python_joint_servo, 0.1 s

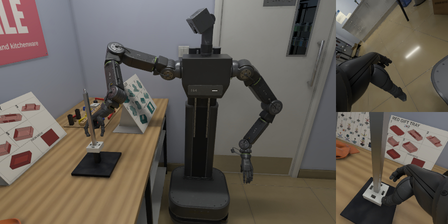R joints -24 114 -2 112 52 -60 150, 480 -507 942, 45 5 -89, 2 -100 -4, 51, tips 12 7 105, 19 69 105, 5 71 105, -8 34 56, -18 33 50. L joints -14 47 -68 83 -58 -40 123, 171 269 493, 0 0 -100, -100 0 0, 81, tips 13 10 103, 18 -89 104, 3 -90 105, -11 -90 102, -24 -88 86. Torso joints 692. Base. Camera 1235 -91 1386, -91 -10 -39, -10 99 -2
right.servo_j([-0.428, 1.992, -0.031, 1.958, 0.909, -1.047, 2.615])
right.gripper.move(0.051)
right.move_thumb(0.012, 0.007, 0.105)
right.move_index(0.019, 0.069, 0.105)
right.move_middle(0.005, 0.071, 0.105)
right.move_ring(-0.008, 0.034, 0.056)
right.move_little(-0.018, 0.033, 0.050)
left.servo_j([-0.242, 0.812, -1.180, 1.440, -1.016, -0.692, 2.147])
left.gripper.move(0.081)
left.move_thumb(0.013, 0.010, 0.103)
left.move_index(0.018, -0.089, 0.104)
left.move_middle(0.003, -0.090, 0.105)
left.move_ring(-0.011, -0.090, 0.102)
left.move_little(-0.024, -0.088, 0.086)
torso.move(0.692)
base.move(0.000, 0.000, 0.000)

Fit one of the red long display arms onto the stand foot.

right.servo_j([-0.080, 2.022, -0.421, 1.955, 1.052, -0.871, 2.407])
right.gripper.move(0.032)
right.move_thumb(0.012, 0.018, 0.105)
right.move_index(0.019, 0.058, 0.105)
right.move_middle(0.005, 0.060, 0.105)
right.move_ring(-0.008, 0.033, 0.056)
left.servo_j([-0.243, 0.813, -1.180, 1.443, -1.014, -0.693, 2.145])
